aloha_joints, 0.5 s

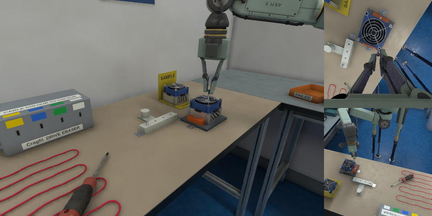R joints 69 110 -76 106 -67 96 102, 669 -93 949, 1 0 -100, -87 -49 0, 9. Torso joints 591. Base. Camera 314 400 1128, 71 -59 -40, -64 -77 1
[1.208, 1.922, -1.334, 1.857, -1.170, 1.682, 1.778, 0.07, 0.591, 0.000, 0.000, 0.000]

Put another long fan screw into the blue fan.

[1.219, 1.918, -1.343, 1.866, -1.170, 1.679, 1.790, 0.05, 0.591, 0.000, 0.000, 0.000]
